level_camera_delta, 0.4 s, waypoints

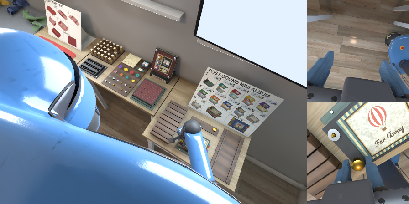R 169 861 209, 0 100 0, 53 0 -85, 31. L -467 738 502, 0 100 0, 84 0 -54, 94. Base. Camera 938, 0 88 47, 100 0 0

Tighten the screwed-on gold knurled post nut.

R500501500501400500500 L500500500 B500500500
